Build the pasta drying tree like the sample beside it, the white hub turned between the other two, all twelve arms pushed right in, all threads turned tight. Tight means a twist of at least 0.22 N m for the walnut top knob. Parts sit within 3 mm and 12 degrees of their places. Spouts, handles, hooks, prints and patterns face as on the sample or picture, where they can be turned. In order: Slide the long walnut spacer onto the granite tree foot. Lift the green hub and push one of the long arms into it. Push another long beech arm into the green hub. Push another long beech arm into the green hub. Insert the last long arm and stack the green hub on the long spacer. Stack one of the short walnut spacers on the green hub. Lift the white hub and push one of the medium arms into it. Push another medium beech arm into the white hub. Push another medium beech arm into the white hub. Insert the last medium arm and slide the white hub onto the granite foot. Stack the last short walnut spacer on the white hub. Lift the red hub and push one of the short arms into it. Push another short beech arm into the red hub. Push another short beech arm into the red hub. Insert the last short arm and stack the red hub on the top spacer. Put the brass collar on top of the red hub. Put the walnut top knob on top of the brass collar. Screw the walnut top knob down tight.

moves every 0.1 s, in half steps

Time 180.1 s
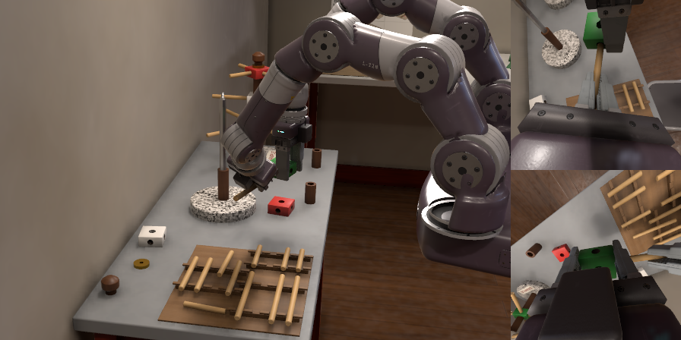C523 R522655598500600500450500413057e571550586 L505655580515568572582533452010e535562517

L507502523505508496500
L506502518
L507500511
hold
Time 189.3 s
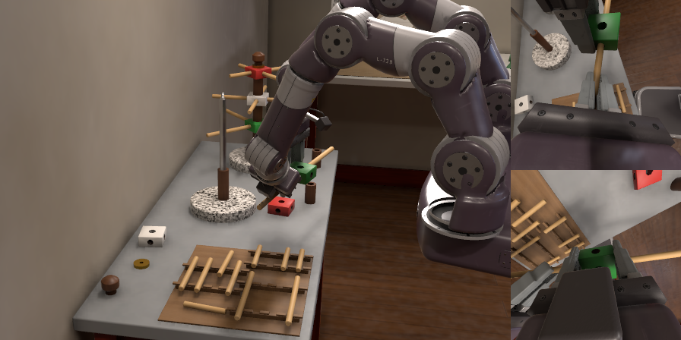C523 R522656598501600501549499587057e571550587 L517656574515564575584531456010e540560514

hold
L496496495500506500500
L486494484496508502500
L487496483
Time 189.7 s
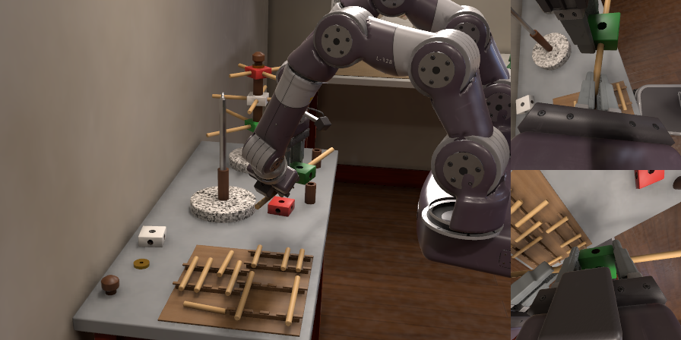C523 R522655597500600500550500586057e571550586 L515655573517565574583531453010e539559513

L491498485
L496500491
L502500501
L507500507
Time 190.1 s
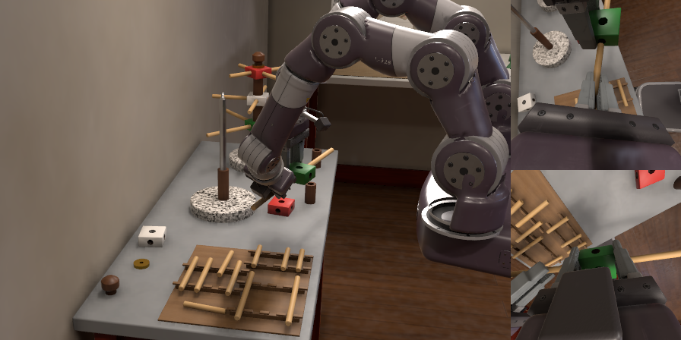C523 R522655598500600500550500586057e571550586 L514656572517566574582532453010e538560513

L510500511
L514502516503498499500
L517502518505494496500
L515502514504496498500
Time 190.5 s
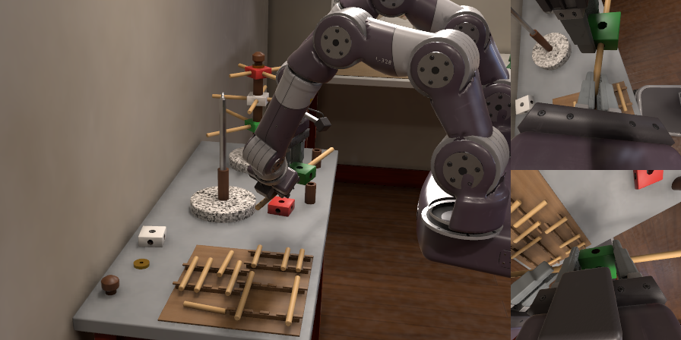C523 R522656598501600501550499587057e571551586 L516656574516564575584531455010e539560514

hold
hold
hold
L507500511
L509500515
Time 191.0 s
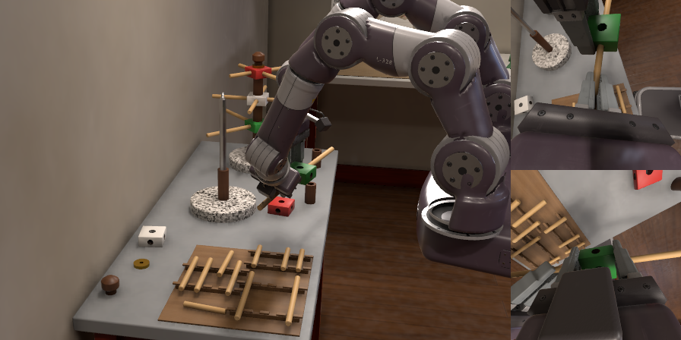C523 R522656598501600501549499587057e571551586 L517656575516564575584531456010e540560514

L512498519
L513498520
L515498526
L516500527
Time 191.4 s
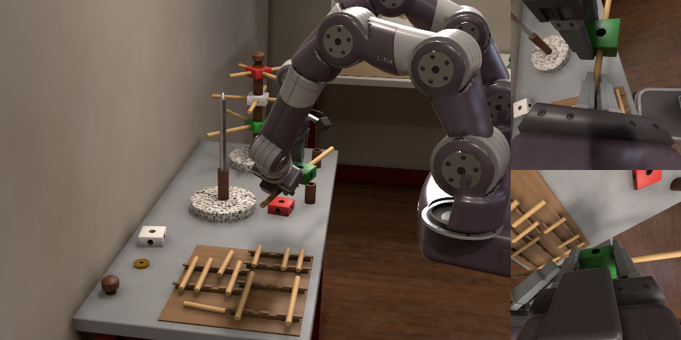C523 R522656599501600501549498587057e571551587 L518656578516564575584531456010e541560516

L514498523503500499500
L511498516
L501496506500506500500
R494496487 L495494497499508502523
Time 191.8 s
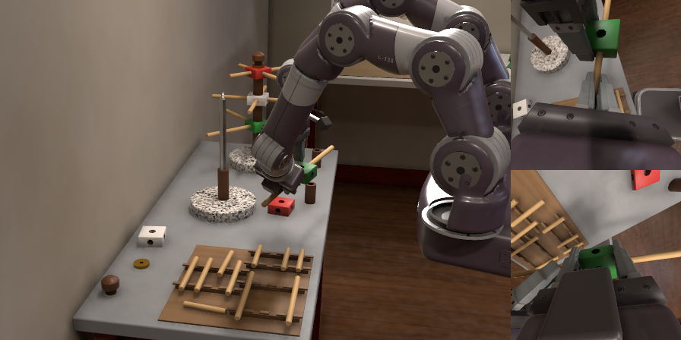C523 R523656599501600501549498587057e571550587 L519656578516565574584531455010e541560516

L497496498499506502500
hold
R499498497499500502500
hold
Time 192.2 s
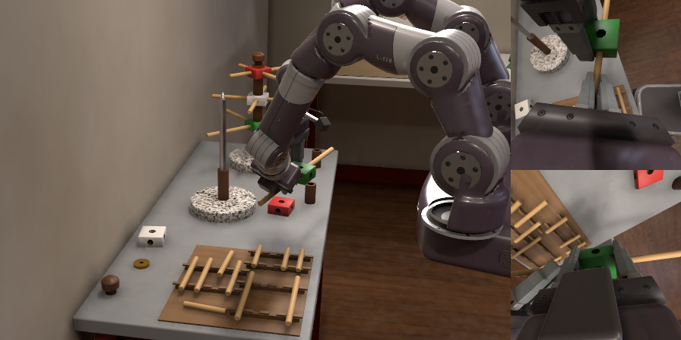C523 R522656598500600500550499587057e571550586 L518656578517566573582531453015e541559516

hold
hold
L501490494
L501480484
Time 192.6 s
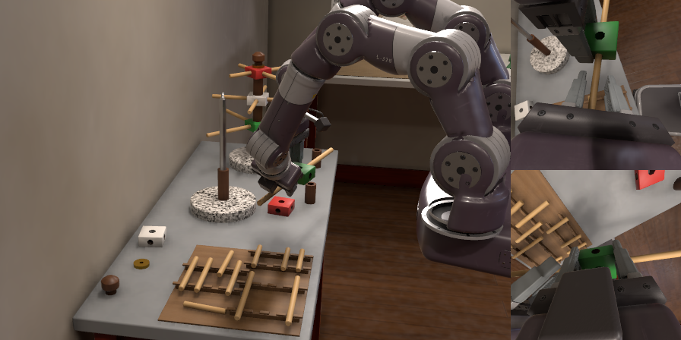C523 R522656598500600500550500587057e571550586 L518655578517566573582531453033e541559516

L495468466499498502500
L488460448493498503500
L481454432489496507500
L477456427485496509500
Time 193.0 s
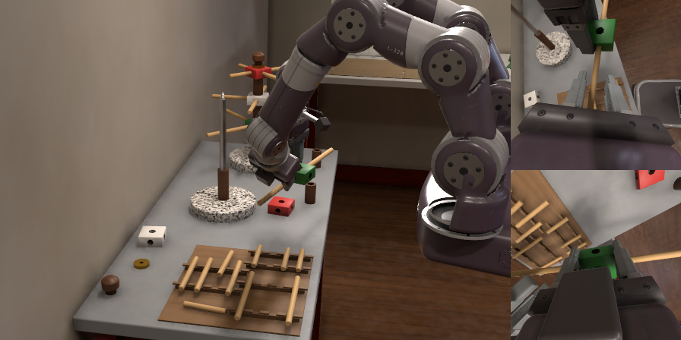C523 R522656598500600500550500587057e571550586 L515647568514569571582532453033e544551509

L481466439487496506500
L486478458491496504500
L492490479493498503500
R503498499
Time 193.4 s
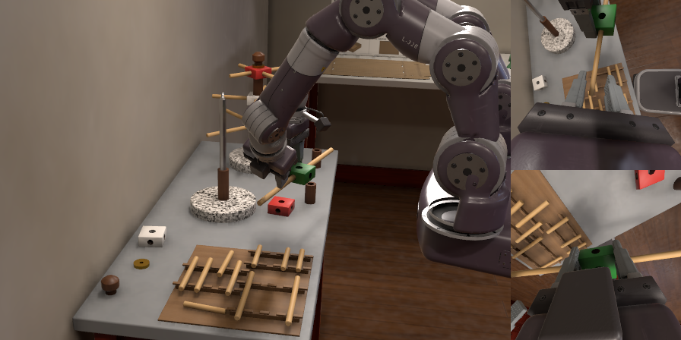C523 R522656598500600500550500587057e571550586 L512642558509574566582532453033e548546504

hold
hold
R503496499500524500500 L509510485500496496500
R503498499500552500500 L516524470500490488500
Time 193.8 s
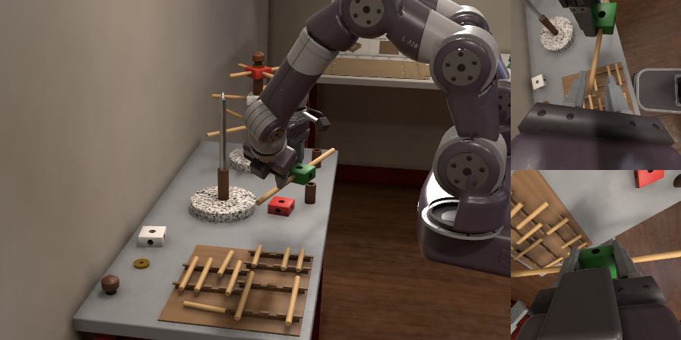C523 R522655598500600500556500583057e571550586 L512643557509575566583531454033e547546503

R501498498500576500500 L523550455499482483500
R501498498500590500500 L528574447499478478490
R500498500500596500500 L526588446501480479500
R502498501500598500500 L524596449500482481500
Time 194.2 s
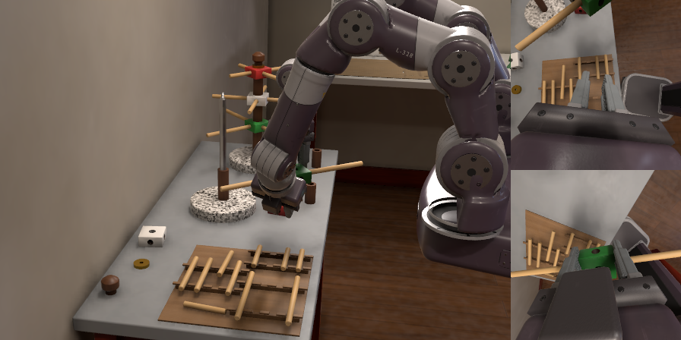C523 R522655598500600500594500533057e571551586 L517658546511573568592518466023e541554500

R503498499500600500500 L525600452499482483500
R503498499500596500500 L524598454499482483500
R503498499500582500500 L523594455499482483500
R503498499500564500500 L520586460498484485500
